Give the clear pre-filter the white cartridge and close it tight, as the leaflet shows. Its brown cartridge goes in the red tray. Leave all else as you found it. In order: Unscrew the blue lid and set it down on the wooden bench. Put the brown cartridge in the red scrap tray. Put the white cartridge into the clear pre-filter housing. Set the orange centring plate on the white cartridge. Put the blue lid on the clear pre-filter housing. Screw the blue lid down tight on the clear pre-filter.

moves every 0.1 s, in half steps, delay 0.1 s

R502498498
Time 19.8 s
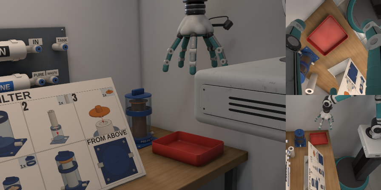C512 R538527498500600500424500435158t500410647i585472647m553573647r447573647l415472647e564405419

R498500502500514500500t500504500i496501500m498497500r502497500l504501500
R489502509500538500500t500507500i493502500m496494500r504494500l507502500
R481504517500562500500t500510500i491503500m494492500r506492500l509503500
R474506524500582500500t500510500i491503500m494492500r506492500l509503500
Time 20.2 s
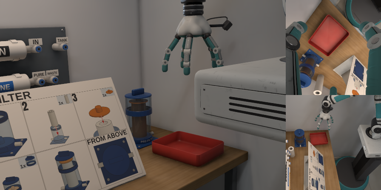C512 R536528499500600500413500452152t500416647i580474647m549568647r451568647l420474647e564406421

R472508526500592500500t500508500i490503500m494492500r506492500l510503500
R470506526502596500500t500506500i490503500m494492500r506492500l510503500
R470506526502598500500t500505500i496501500m498497500r502497500l503501500
R470508526500598502500t500505500i497501500m498497500r502497500l503501500
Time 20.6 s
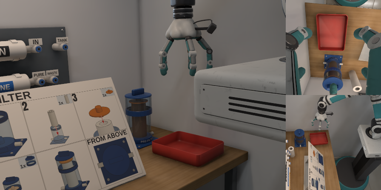C512 R529530505501600500402501520128t500427647i568478647m542558647r458558647l432478647e560409426

R470508526500598502500t500502500i490504500m494491500r506491500l510504500
R470506526500598500500t500497500i499501500m499499500r501499500l501501500
R470506526500596500500t500499500i501500500m500501500r500501500l499500500
R470508526502596500500t500501500
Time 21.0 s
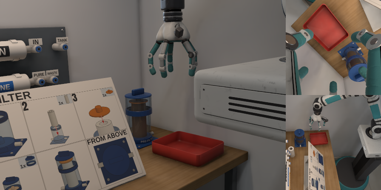C512 R522532511500600499442501581121t500428647i563480647m539554647r461554647l436480647e556413432

R470508526502598500500t500503499
R470506526500598500500
R472506526500598502500t500501500
R472508526502598502500
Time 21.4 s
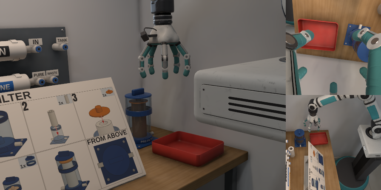C512 R515534517500600499512501599122t500431646i565479647m540556647r460556647l434479647e552418438

R470508526502598500500
R470506526500596500500
R470506526500596500500
R470508526502598500500
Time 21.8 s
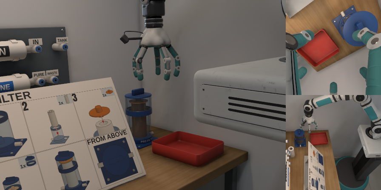C512 R508535523500600499576500565122t500431647i565479647m540556647r460556647l434479647e548423443

R470508526502598500500
R472506526500598500500
R472506526500598502500
R470508526502598500500
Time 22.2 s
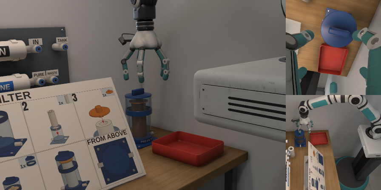C512 R501538530500600499600500495122t500431647i565479647m540556647r460556647l434479647e544430448

R470508526502596500500
R474506522502584500500
R483502517500564500500
R489500509500538500500
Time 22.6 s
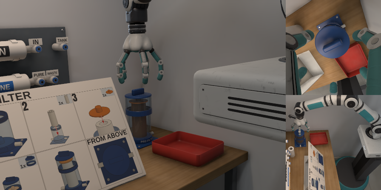C512 R494539535500600500575499434122t500431647i565479647m540556647r460556647l434479647e540437452

hold
hold
hold
hold
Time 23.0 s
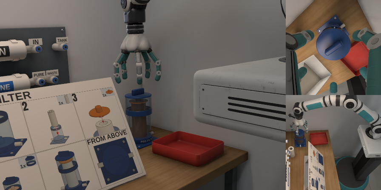C512 R493540536500600499567499426122t500431647i565479647m540556647r460556647l434479647e539439453

hold
R504496498
hold
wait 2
R501518510t500502500i499500500m500499500r500499500l501500500
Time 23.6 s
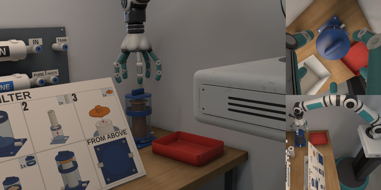C512 R493539536500600500567499426122t500431647i565479647m540556647r460556647l434479647e539439453

R499540518500502502500t500505500i496501500m498497500r502497500l503501500
R499558514t500505500
R502564506i496501500m498497500r502497500l504501500
R502558500502500500500t500502500m498497500r502497500l504501500
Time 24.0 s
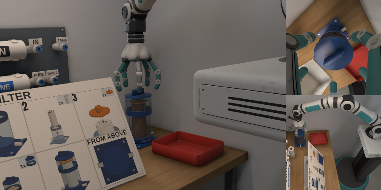C512 R493549539500600499567499426115t500435647i562480647m539553647r461553647l437480647e538444456

R502546496t500499500i497501500
R502524496t500509500i484505499m491487499r509487499l515505499
R502506498t500501500i499500500m500499500r500499500l501500500
Rt500505500i495502500m496495500r504495500l506502500
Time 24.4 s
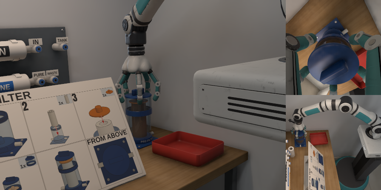C512 R493558539500600500567500426100t500440647i553483647m533546647r467546647l446482647e537449458

Rt500497500i507498500m504506500r496506500l493498500
Rt500499500i498501500m499499500r501499500l502501500
Rt500502500i495502500m497496500r503496500l505502500
Rt500507500i490503500m494492500r506492500l510503500
Rt500510500i491503500m494491500r506491500l510503500
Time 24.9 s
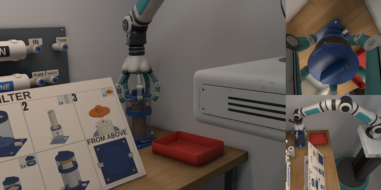C512 R493558539500600500567500425101t500439647i554483647m533546647r467546647l446483647e537449458

Rt500511500i495502500m497496500r503496500l500500499
Rt500501500i494502499m497496499r503496499l506502499
Rt500510498i480507495m488484495r512483495l520507495
Rt500520494i467511489m480472489r520472489l534511489
R502498500500498500500t500525492i462512485m477468485r523468485l538512485
R502496500500490500500l538512486
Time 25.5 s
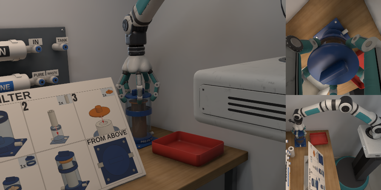C512 R493558539500600500567500426086t500448647i548484647m530541647r470541647l451484646e537449458

R502496500500480500500m478469486r523469486
R500496498500464500500i464510486m480468486r525470486l537513486
R500496498500446500500
R500496498500424500500
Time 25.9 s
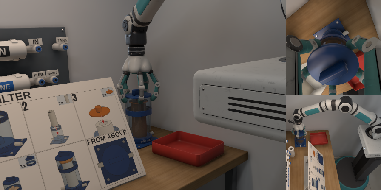C512 R493558539500600499577500436086t500448646i548486646m528542646r468540646l451483646e537449459

R502496498502406500500
R502496498502396500500
R502496498500396500500
R502496498500396500500
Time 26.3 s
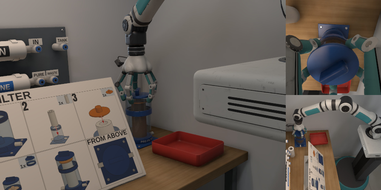C512 R493558539500600500600500496086t500448646i548484646m529541646r470541646l451484646e537449458

R502496498500396500500
R502496498500398500500
R502496498500398500500
R502496498500398500500
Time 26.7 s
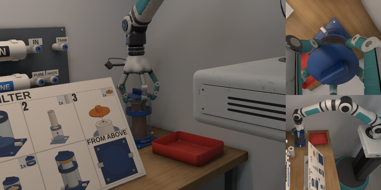C512 R493558539500600500573500568086t500448646i548484646m529541646r470541646l451484646e537449458

R502496498500398502500
R502496498500398502500
R502496500500398500500
R502496500500398500500
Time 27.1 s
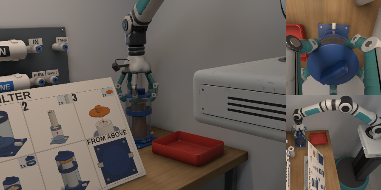C512 R493558539500600500504500600086t500448646i548484646m530540646r470541646l451484646e537449458

R502496498500398500500
R502496500500398500500
R502496500500398500500
R504496500500398500500
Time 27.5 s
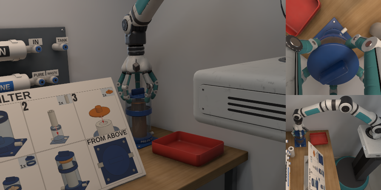C512 R493558539500600500433500574086t500448646i548484646m530540646r470541646l451484646e537449458

R504496500500398500500
R502496500500398500500m477470486
R502494500500398500500
R502496500500398500500
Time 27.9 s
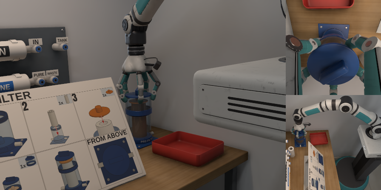C512 R493558539500600500400500505086t500448646i548484646m530540646r471541646l451484646e537449458

R502496500500398500500
R502494500500398500500
R502496500500398500500
R502496500500398500500
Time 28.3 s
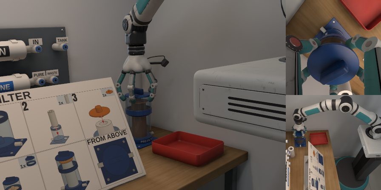C512 R493557539500600500425500434086t500448646i548484646m530540646r471541646l451484646e537449458

R502494500500398500500
R502494500500398500500
R502496500500412500500
R502496500502432500500
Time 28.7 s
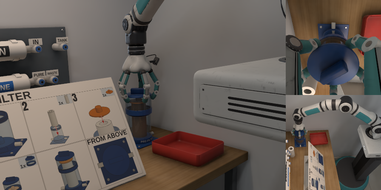C512 R493557539500600499493499400086t500448646i548484646m530541646r470541646l451484646e537449458

R502496500502460500500
R502496500500486500500
hold
hold
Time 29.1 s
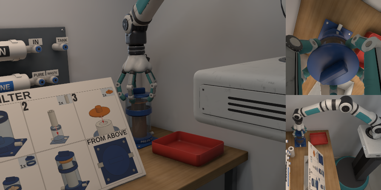C512 R493557539500600500526500404086t500449646i548484646m529541646r470541646l451484646e537449458

R502496500500498500500t500516497i475508493m485479493r515479493l526508493
Rt500504499i494502499m496495499r504495499l506502499
R502496500502498500500t500499500i500500501m500500501r500500501l500500501
Ri500499500m501500500r500501500l499500500
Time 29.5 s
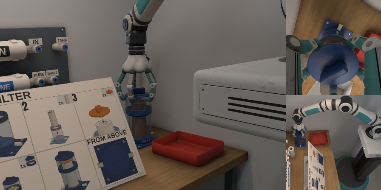C512 R493557539500600500528500404088t500448646i549484646m530542646r469542647l450484646e537449458

Rt500499500i500499500
R500498498500504500500t500499500i500499500m500500499
R502498498500516500500t500496500i503499500m502502500r499502500l498499500
R502498498500532500500t500494500i507498500m504505500r496505500l494497500
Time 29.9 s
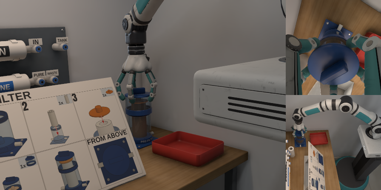C512 R493557539500600500525500403092t500446646i550483647m531543646r469544647l448484646e537449458

R502498498500560500500t500496501m504505500r495505500l494497500
R502498498500586500500i504499500m502503500r497503500l497498500
R502498498500598500500i501500500r499500500
R502498498500600500500l501500500
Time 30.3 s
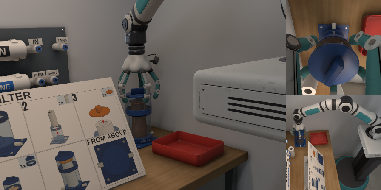C512 R493557539500600500474500403103t500441647i556482647m535548647r465548647l443481647e537449458

R502498498500600500500
R502498498500600500500
R502498498500600500500
R502498498500598500500
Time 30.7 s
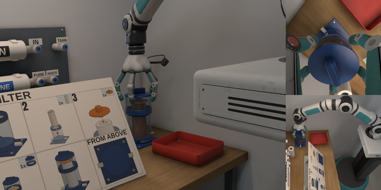C512 R493557539500600500414500449102t500441647i556482647m535548647r465548647l444481647e537449458

R500498498500598500500
R500498500500600500500
R502498500500600500500
R504498498500600500500
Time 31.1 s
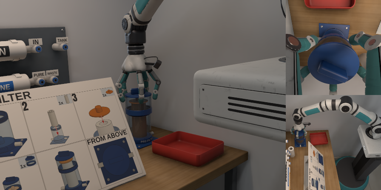C512 R493557539500600500402500522102t500441647i556482647m535548647r465548647l444481647e537449458

R502498496500600500500
R502498498500600500500
R502498498500600500500
R502498498502600500500
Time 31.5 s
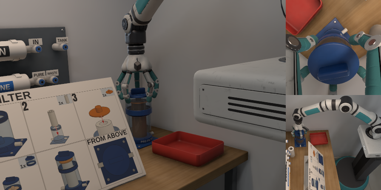C512 R493557539500600500445501583102t500441647i556482647m535548647r465548647l444481647e537449458

R502498498502600500500
R502498498500598502500
R502498500500598502500
R502498500500600500500
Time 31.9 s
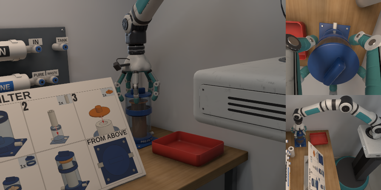C512 R493557539500600500517500598102t500441647i556482647m535548647r465548647l444481647e537449458

R502498498500600500500
R502498498500596500500
R502498498500578500500
R502498498500556500500
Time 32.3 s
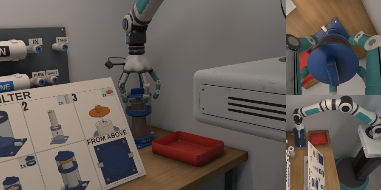C512 R493557539500600500579500561102t500441647i556482647m535548647r465548647l444481647e537449458

R502498498500530500500
R502498498500510500500
hold
hold
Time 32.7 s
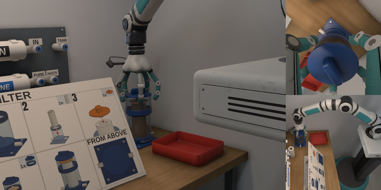C512 R493557539500600499590500545102t500441647i556482647m535548647r465548647l444481647e537449458

Rt500503500i497501500m498497500r502498500l503501500
R500498498502496500500t500507500i493502500m496494500r504495500l507502500
R500498498502494500500t500506500i491503500m494492500r506492500l505502500
R502496498500490500500t500505500i495501500m497496500r503496500l505502500
R502496500500474500500t500505500i499500500m501500500r501500500l505502500
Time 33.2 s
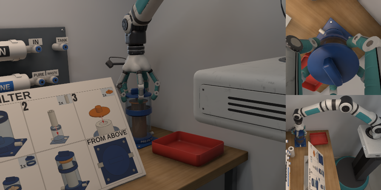C512 R493557539500600500588500548090t500447647i550484647m531543647r468543647l449483647e537449458

R502498498500452500500t500501500m500499500r501500500l500501500
R502496498500428500500t500511498i485505497m491487497r510487497l514505498
R502496500500408500500t500521494i471509491m481475491r519475491l528509492
R502498500500400500500t500528491i462512486m476468486r524468486l536512487
